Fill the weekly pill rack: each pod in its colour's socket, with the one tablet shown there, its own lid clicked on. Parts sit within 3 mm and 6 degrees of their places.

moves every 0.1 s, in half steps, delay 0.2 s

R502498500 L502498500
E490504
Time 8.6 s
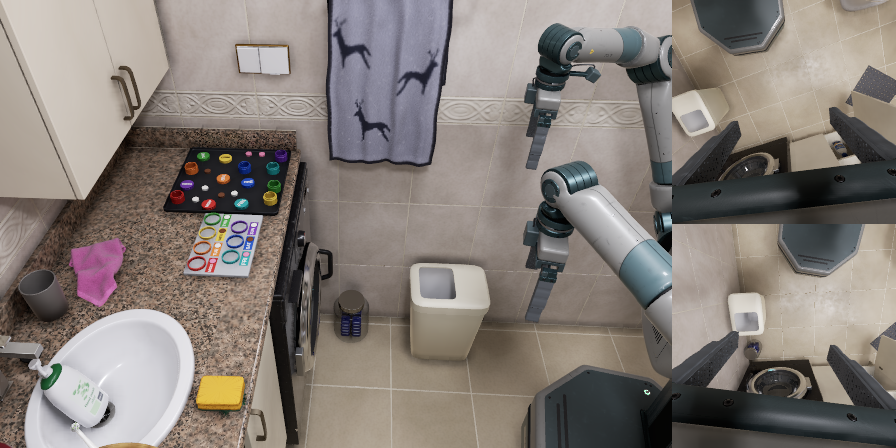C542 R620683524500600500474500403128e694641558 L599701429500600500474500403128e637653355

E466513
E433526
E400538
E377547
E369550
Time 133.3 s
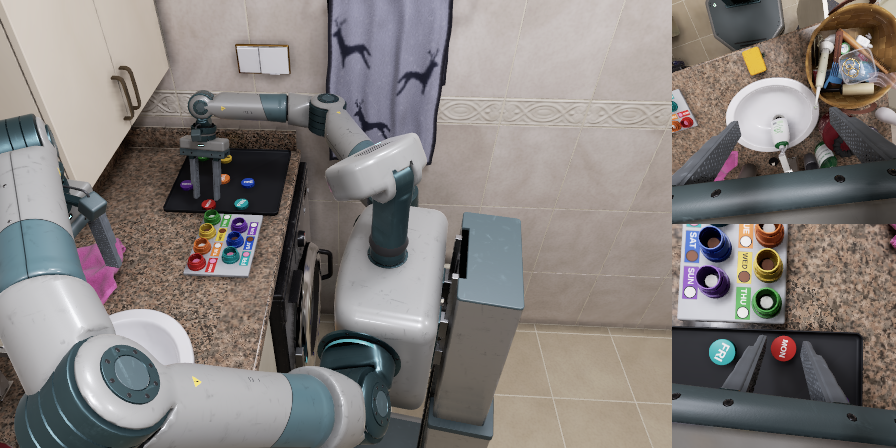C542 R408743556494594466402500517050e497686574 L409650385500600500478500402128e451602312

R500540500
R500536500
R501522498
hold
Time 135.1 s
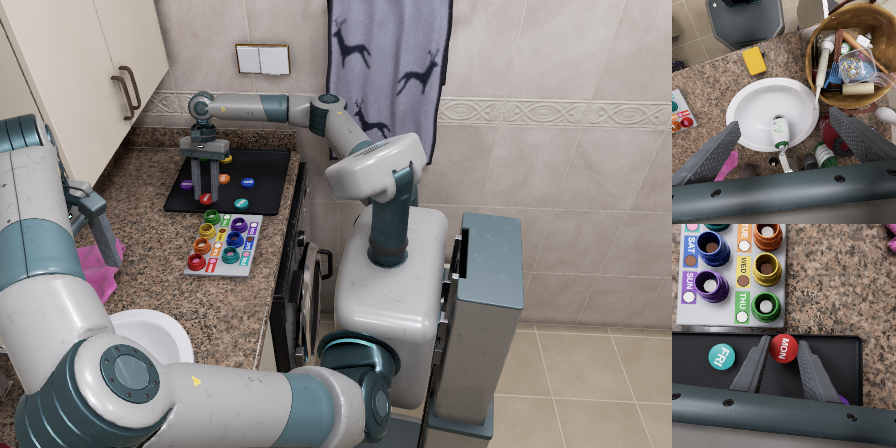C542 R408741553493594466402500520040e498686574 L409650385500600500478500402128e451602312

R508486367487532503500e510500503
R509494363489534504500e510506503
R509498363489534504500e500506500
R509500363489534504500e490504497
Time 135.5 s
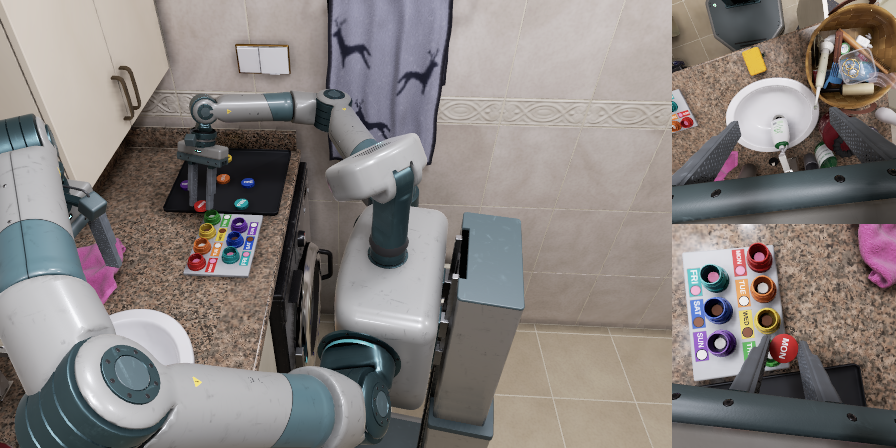C542 R409735534486592465407499535040e501683576 L409650384500600500478500402128e451602312

R509500365489532504500
R508506377491530505500
R507508394493524505500
R505516424495518503500
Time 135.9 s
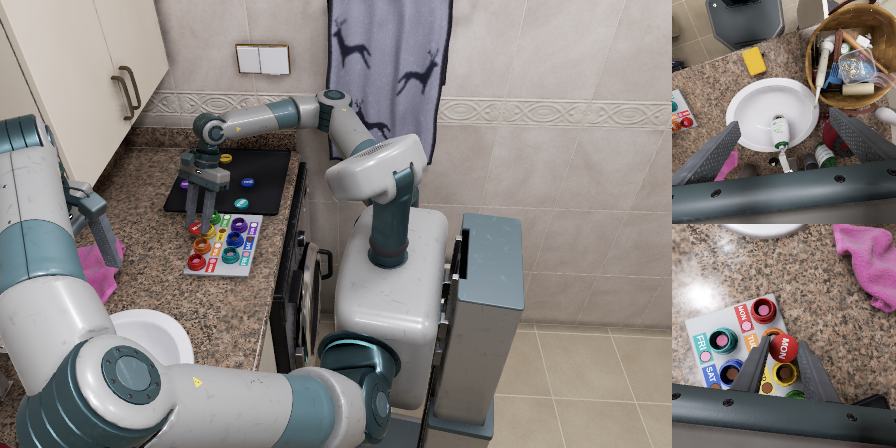C542 R410735511477590463416500554040e500684575 L409650384500600500478500402128e451603312

R507518451496512502500
R505514475496506502500
hold
hold
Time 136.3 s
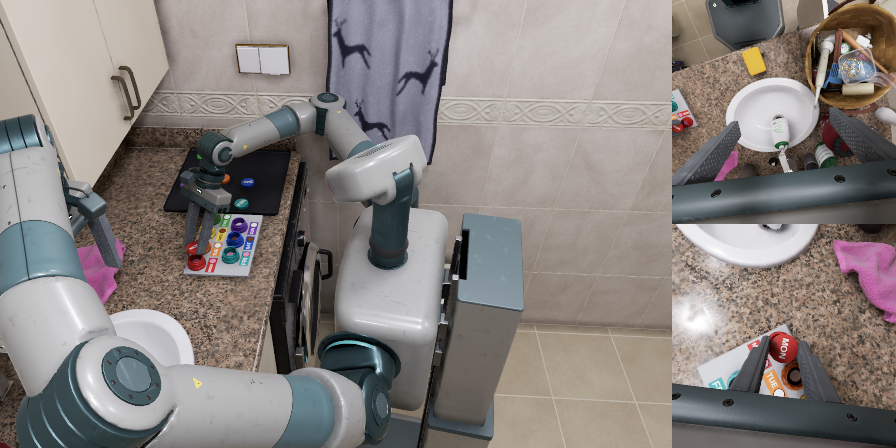C542 R410737497470588464423500564040e497685574 L409650384500600500478500402128e451603313

hold
R501508498
R501518498
R500520497
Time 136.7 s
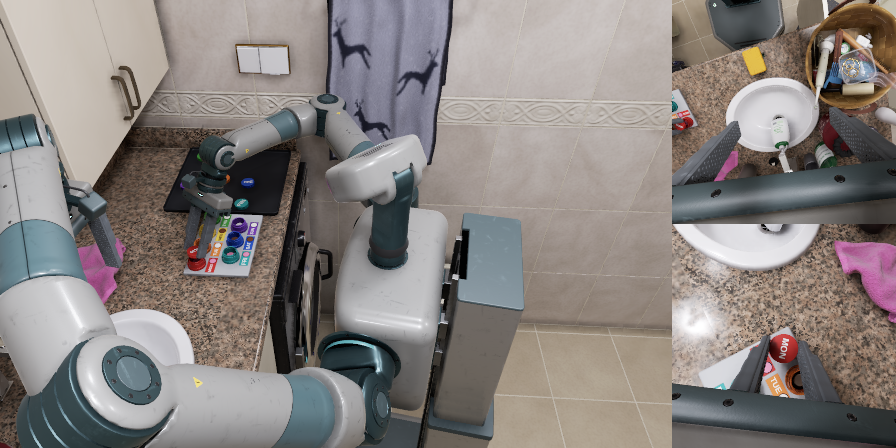C542 R411738495469588463423500564040e497686574 L409650384500600500478500402128e451603313

R500514497
R498506493
R495502491503500500500
R495500491507500495500
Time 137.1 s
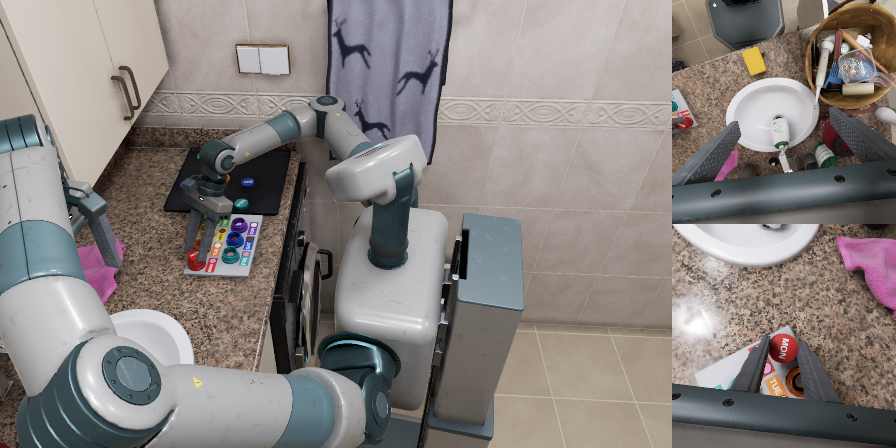C542 R411741495469588463423500564040e497687574 L409650384500600500478500402128e451603312

R498502493513500490500
R498508496517500486500
R500514497519500487500
R501520498513500490500
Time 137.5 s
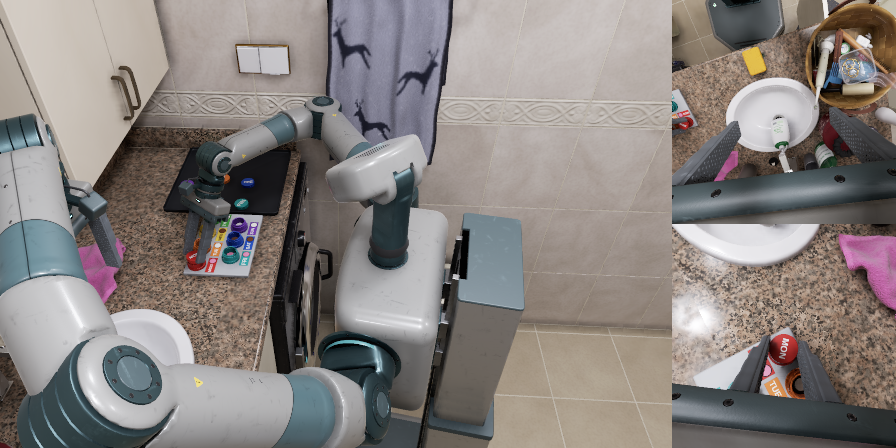C542 R410742494472590466423500564040e493687573 L409650385500600500478500402128e451603313

R503526500
R503528500
R503526500
R501514498
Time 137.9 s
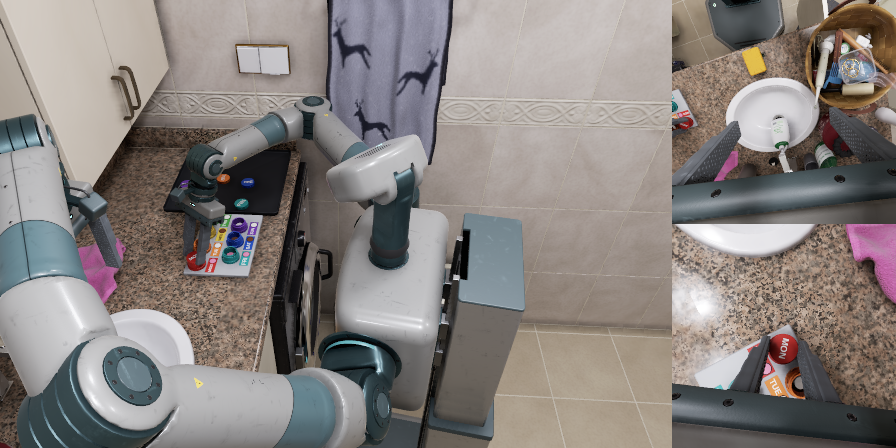C542 R410743495477594474423499564040e487685570 L410650384500600500478500402128e451602313

R501502498
R501500498
hold
hold
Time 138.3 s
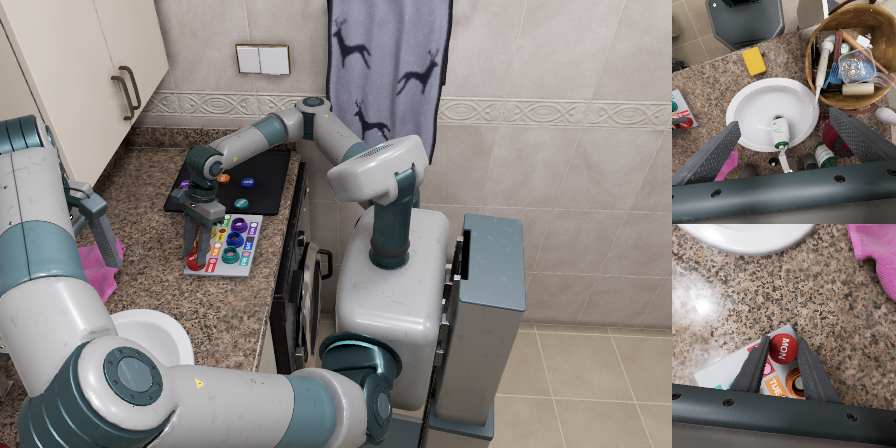C542 R410743495478594474423500564040e487686570 L409650384500600500478500402128e450603313

hold
hold
hold
R501500498500500500510
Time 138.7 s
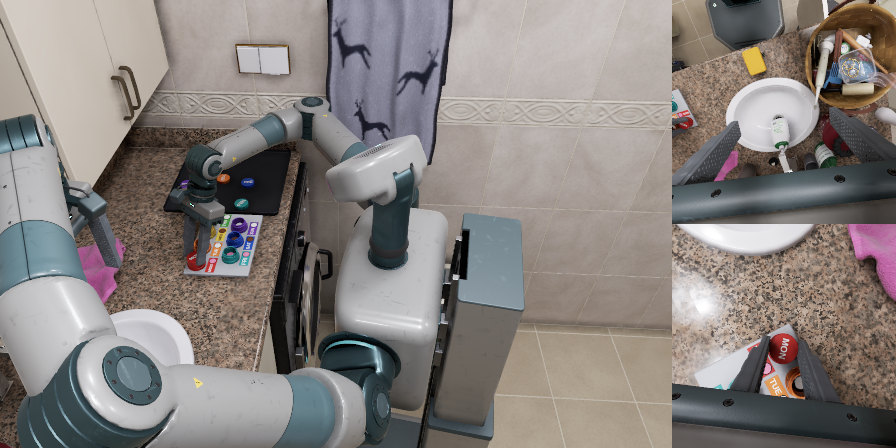C542 R410743495478594474423500564040e487686570 L409650384500600500478500402128e451603313

R501500498500500500508
hold
hold
R504486501
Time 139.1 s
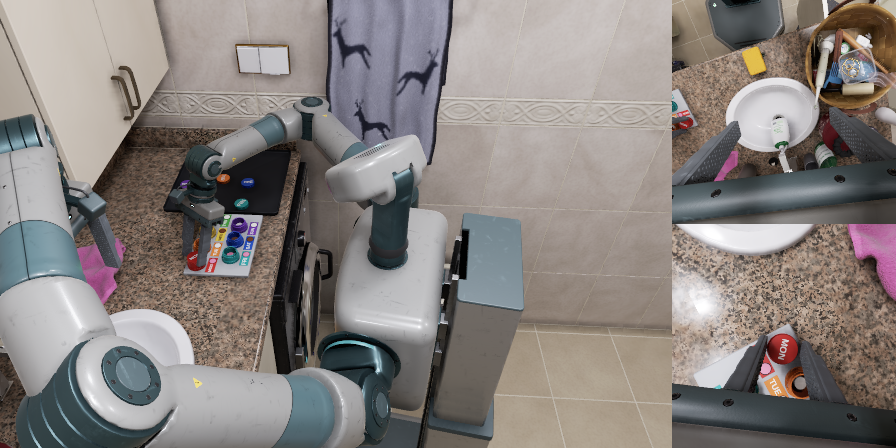C542 R410744495478594474423500564048e487686570 L409650384500600500478500402128e451603313

R502466507
R503452531e516474508
R504450565500502500500
R506462600500504500500
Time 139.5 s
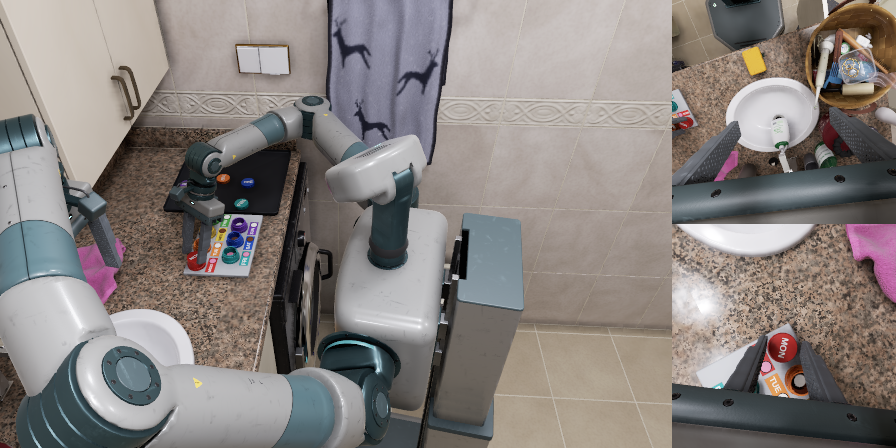C542 R410741495478594474423500564048e487685570 L409650384500600500478500402128e451603312

R507478624
R507488637500504500503
R507496643500504500500
R507498643
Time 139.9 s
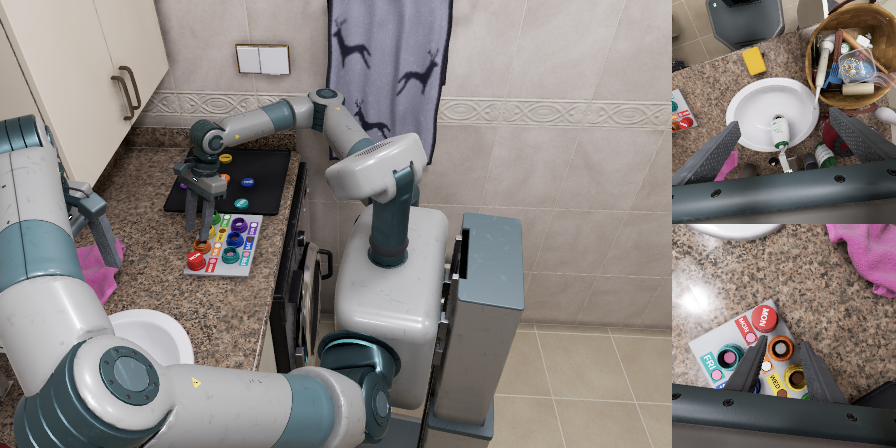C542 R410735512477594474424500565048e496682574 L409650384500600500478500402128e451602312

R507498643502504501500
R508496641503504500500e542496511
R508498641503504500500e532496508
R507498640503504500500e523496506
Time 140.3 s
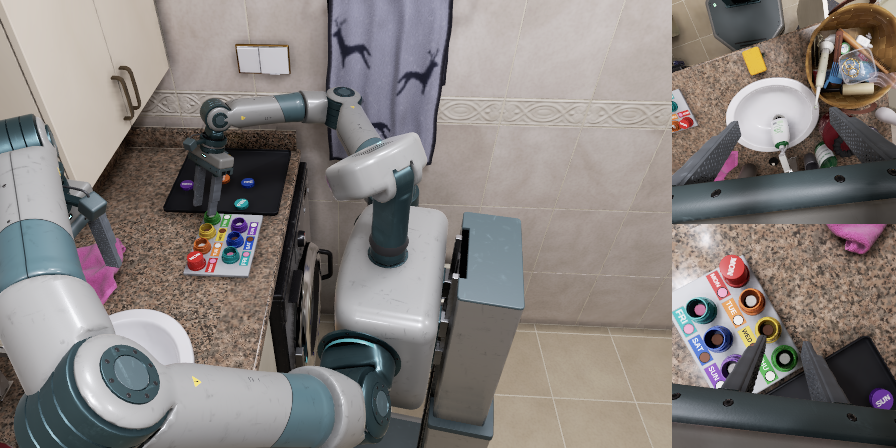C542 R411735537477594474426500567051e507683577 L409650385500600500478500402128e451602312

R506498642502504501500e515500504
R506498642502506501500e506500502
R506500642e494500501
R507510630e488502498
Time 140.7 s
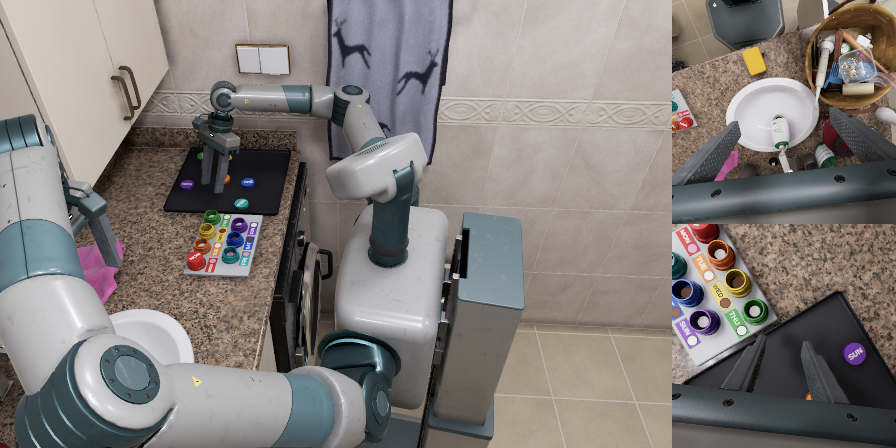C542 R412735561476594475427500568051e512682579 L409650385500600500478500402128e451602312

R505524610503504500500
R505536579
R502540545
R502532520
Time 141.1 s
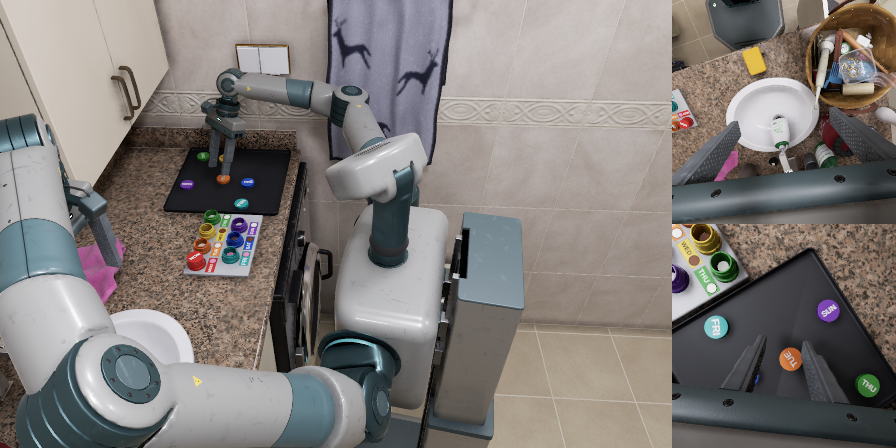C542 R413737583476594475429501570051e512682578 L409650385500600500478500402128e451602312

hold
hold
R501498498
hold
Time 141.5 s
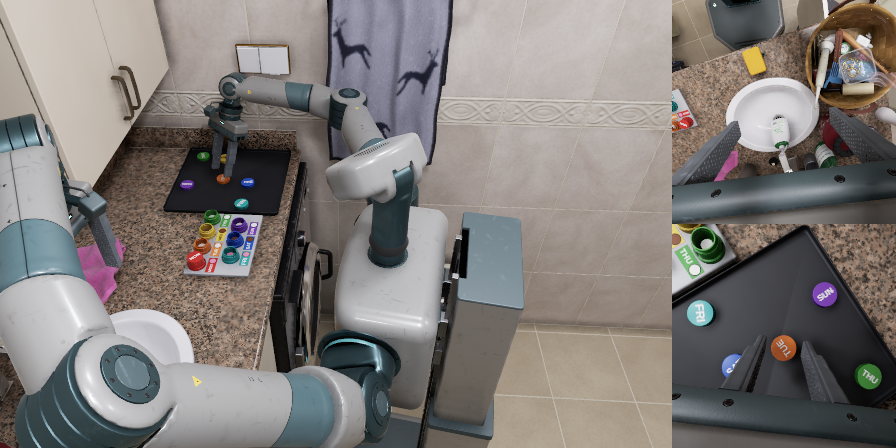C542 R413743587476594476429500570051e511684578 L409650385500600500478500402128e451602312

hold
R501514498
R501530498
R501540498
R501536498
